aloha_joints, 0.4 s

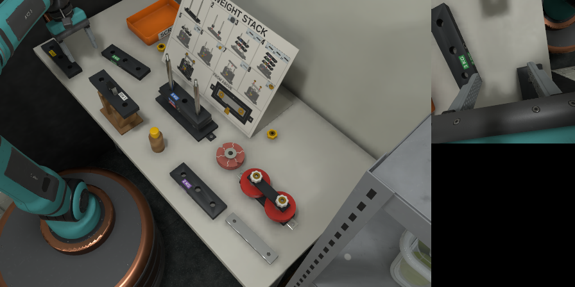R joints -21 -15 119 -14 88 -44, 443 91 79, -11 -29 -95, -92 39 -1, 76. Camera -195 -677 1001, 47 22 -85, 43 -91 0
[-0.368, -0.259, 2.074, -0.237, 1.541, -0.769, 0.69]

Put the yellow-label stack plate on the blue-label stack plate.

[-0.502, -0.264, 2.091, -0.051, 1.380, -0.658, 0.69]
